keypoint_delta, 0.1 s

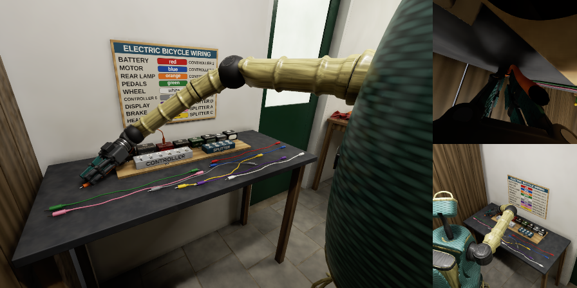R -439 377 593, -43 43 -79, 88 0 -47, 12. Base. Camera 408, 1 37 93, 100 -3 0

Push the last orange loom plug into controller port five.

R500482500510501495490501506
